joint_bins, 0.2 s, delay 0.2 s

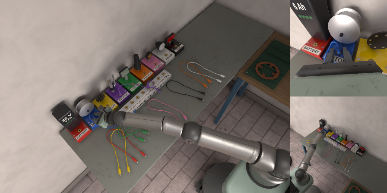R joints -23 80 7 28 -14 13 8, 884 386 61, 79 36 -50, 42 -91 0, 28. Torso joints 514. Camera 277 479 1117, 39 -32 -86, -72 -69 -7

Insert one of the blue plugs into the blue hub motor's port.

126 92 119 182 130 110 134 65 128
